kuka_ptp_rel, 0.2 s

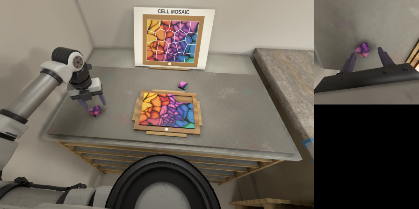R joints -98 90 84 112 87 96 -36, 583 306 67, 0 0 -100, 36 -93 0, 64. Torso joints 627. Base. Head 5 53. Camera 243 7 550, 60 5 -80, 9 -100 0

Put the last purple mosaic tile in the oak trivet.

PTP_REL {A1 -0.85, A2 -0.38, A3 0.66, A4 -0.96, A5 0.62, A6 -0.44, A7 1.00}
